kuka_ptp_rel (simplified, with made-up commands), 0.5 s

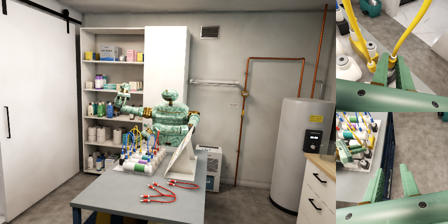R joints 133 83 -62 118 -121 118 -16, 434 -381 363, 73 13 -67, 24 -97 8, 28. L joints 93 3 -82 75 -142 43 21, 646 -175 105, 55 -69 -47, -79 -62 -1, 14. Torso joints 225. Base. Camera 2196 383 642, -97 -19 -17, -20 98 4

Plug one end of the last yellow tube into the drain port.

R: PTP_REL {A1 -0.07, A2 0.05, A3 -0.03, A4 0.02, A5 0.04, A6 -0.11, A7 0.03}
L: PTP_REL {A1 0.04, A2 0.02, A3 0.01, A4 0.14, A5 -0.07, A6 0.13, A7 0.08}
L: GRIP(0.4)
